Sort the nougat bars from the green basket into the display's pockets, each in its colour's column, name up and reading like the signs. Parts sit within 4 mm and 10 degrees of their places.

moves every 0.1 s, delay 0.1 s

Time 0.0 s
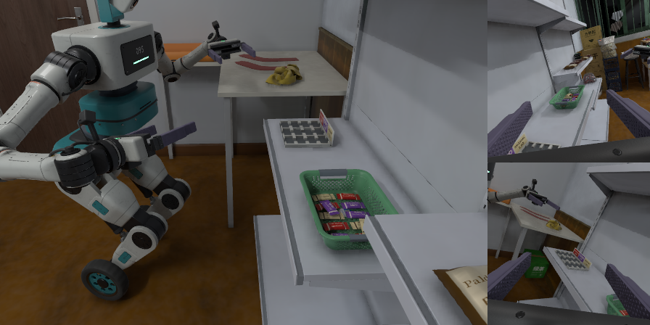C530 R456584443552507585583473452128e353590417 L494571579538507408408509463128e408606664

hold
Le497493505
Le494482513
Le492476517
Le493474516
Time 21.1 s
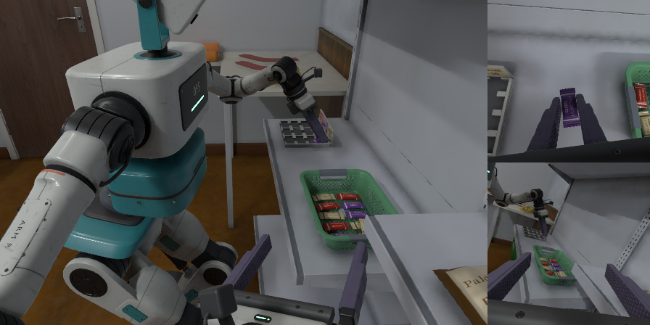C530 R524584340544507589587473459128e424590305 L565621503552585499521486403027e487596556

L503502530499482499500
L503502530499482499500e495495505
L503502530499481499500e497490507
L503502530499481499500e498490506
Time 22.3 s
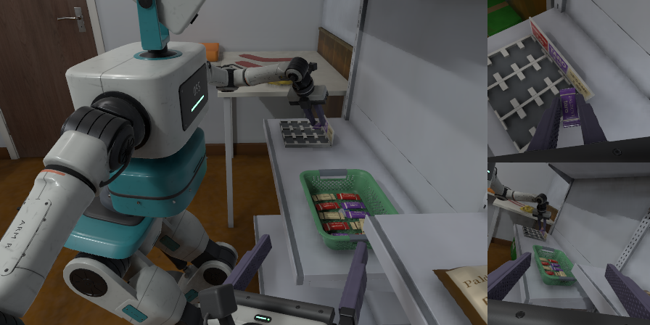C530 R524584340544507589587473459128e424590305 L570625543540584536586479454027e484587562

L505505529500482498500e507498498
L505506529500481498500e508497498
L505507529500482498500e509497497
L505509528500483498500e508497498
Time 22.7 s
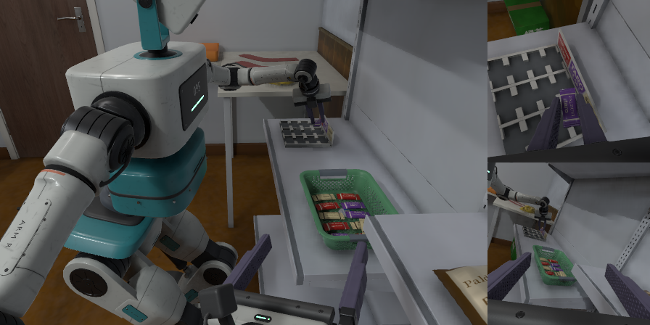C530 R524584340544507589587473459128e424590305 L572627556531584546595476480027e487586561

L505513525500487499500e507499498
L505514520500492499500
L503509511
hold
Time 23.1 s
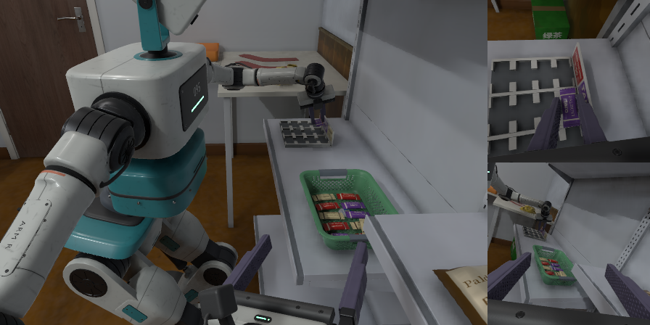C530 R524584340544507589587473459128e424590305 L575632567522583551597474500027e490586560

L500499500501500500500
hold
hold
L502508500
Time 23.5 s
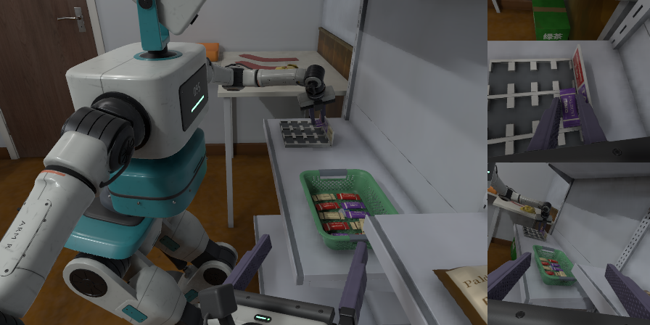C530 R524584340544507589587473459128e424590305 L575633568522583551597474500027e490586560

L503516500
L503516500500499500500
L502512500
L501510500
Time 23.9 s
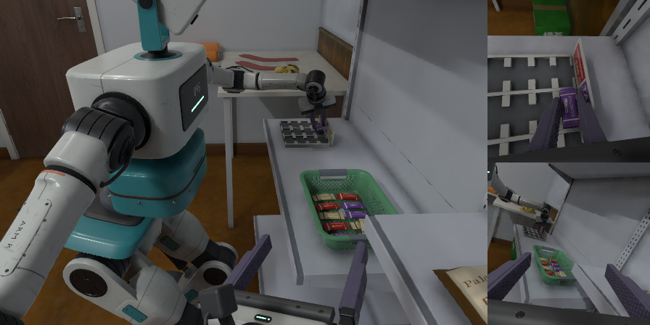C530 R524584340544507589587473459128e424590305 L576638568522583551597474501027e491588559

L500507500500500500514
L499503500500500500505
L499501500
L499500500
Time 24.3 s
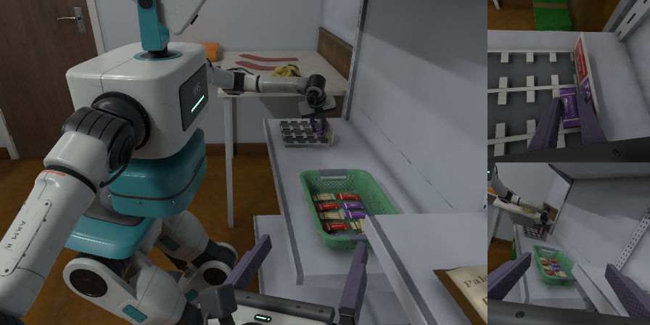C530 R524584340544507589587473459128e424590305 L576641568522583551597474501027e490589558

hold
hold
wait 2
L499492500
L497484498500501500500
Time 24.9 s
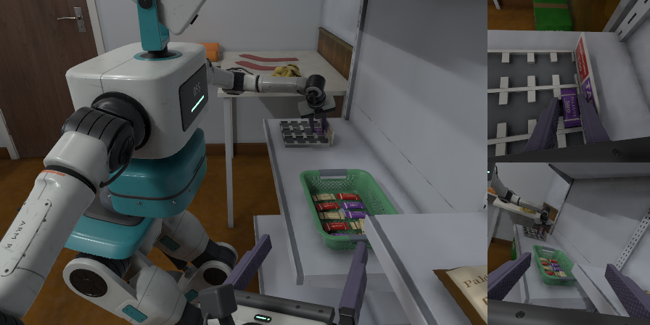C530 R524584340544507589587473459128e424590305 L576641568521583551597474501032e490589558

L496481487500505500500
L496482475500510501500
L497485471500514502500
L498490471500517502506
